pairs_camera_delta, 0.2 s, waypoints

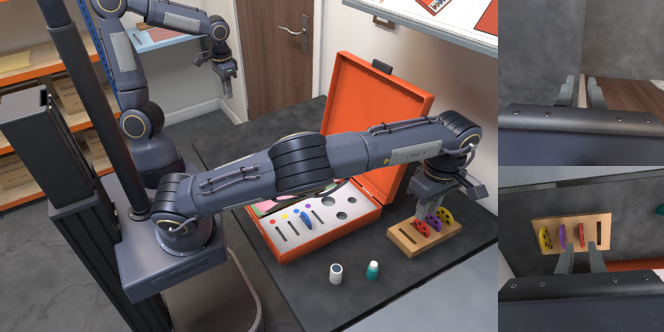R 407 106 787, 11 75 65, -90 35 -25, 23. L -75 -258 1207, 11 75 65, -43 -56 71, 22. Base. Camera 725, -10 -75 -65

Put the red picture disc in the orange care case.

R: position x=+1 y=+7 z=+6 rotation rx=-0.5 ry=-0.3 rz=-0.4 | L: position x=+0 y=+0 z=+0 | base forward=+0 left=+0 turn_left=+0.0
